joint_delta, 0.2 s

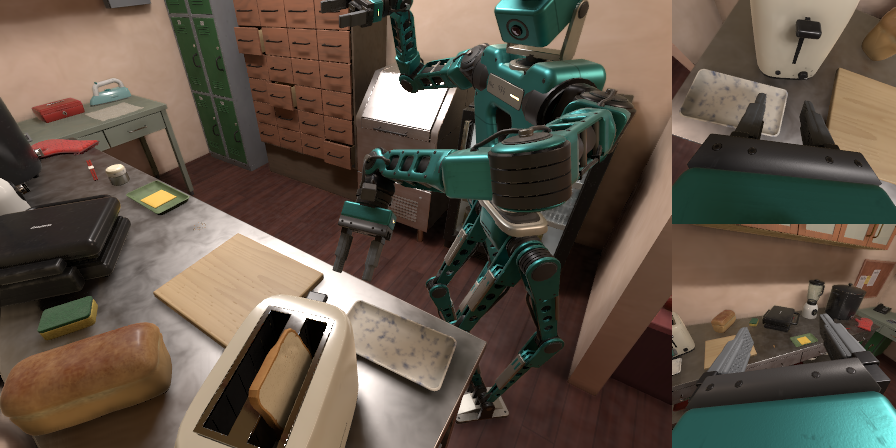R joints 44 63 10 128 -108 67 7, 447 -293 489, 93 36 -7, 37 -89 26, 94. L joints 100 43 -116 111 52 -100 -51, 491 303 131, 39 63 -67, 85 -53 0, 49. Torso joints 223. Camera 541 772 589, -4 -80 -59, -99 10 -6

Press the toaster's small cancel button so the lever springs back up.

L499496503497504495503540
